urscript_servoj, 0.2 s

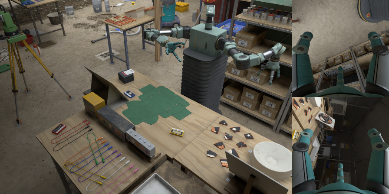R joints 92 39 -83 119 40 -15 85, 510 61 1231, 37 93 -1, 35 -13 93, 142, tips 0 -82 147, 71 41 147, -71 41 147. L joints 96 42 73 116 37 124 68, 49 608 1031, 0 0 -100, 0 -100 0, 142, tips 0 82 147, 71 -41 147, -71 -41 147. Torso joints 359. Base. Camera 1774 1095 2030, -53 -60 -60, -73 69 -4
servoj([1.6142, 0.6894, -1.4505, 2.0751, 0.6975, -0.2696, 1.4795]) # right
rq_move(0) # right
set_thumb([0.000, -0.082, 0.147]) # right
set_index([0.071, 0.041, 0.147]) # right
set_middle([-0.071, 0.041, 0.147]) # right
servoj([1.6727, 0.7324, 1.2794, 2.0212, 0.6502, 2.1614, 1.1805]) # left
rq_move(0) # left
set_thumb([0.000, 0.082, 0.147]) # left
set_index([0.071, -0.041, 0.147]) # left
set_middle([-0.071, -0.041, 0.147]) # left
set_torso([0.359])
set_base([0.000, 0.000, 0.0000])

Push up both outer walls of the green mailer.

servoj([1.5666, 0.7649, -1.3958, 2.0715, 0.9533, -0.5485, 1.3259]) # right
servoj([1.6680, 0.7327, 1.2847, 2.0222, 0.6547, 2.1607, 1.1808]) # left
set_torso([0.362])
